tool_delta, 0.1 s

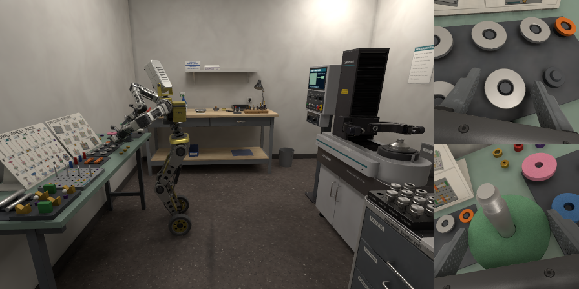R -782 370 1998, -76 64 10, 13 0 99, 99. L -819 499 1757, -70 65 30, 39 0 92, 66. Base. Camera 501, 0 27 96, 100 0 0

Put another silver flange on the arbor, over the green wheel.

R466500529500499500490 L500500500500500500460 B500500500
